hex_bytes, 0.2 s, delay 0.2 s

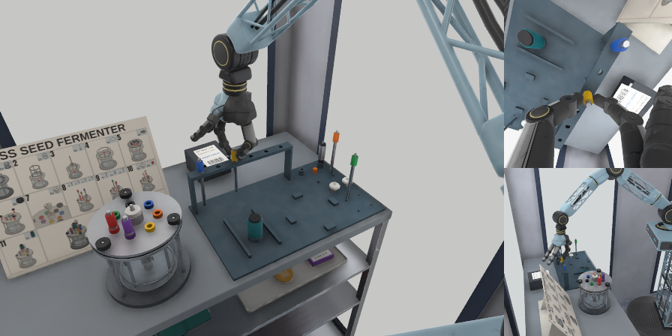R -55 512 808, -5 100 3, -81 -5 58, 15, tips 0 -20 176, 30 121 160, 0 18 179, -30 122 160. Camera 690, -1 58 82, 100 1 0

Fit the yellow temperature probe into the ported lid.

80180E72B800800800FFF80082C7F88007B284A8007DF7EE8007B8840
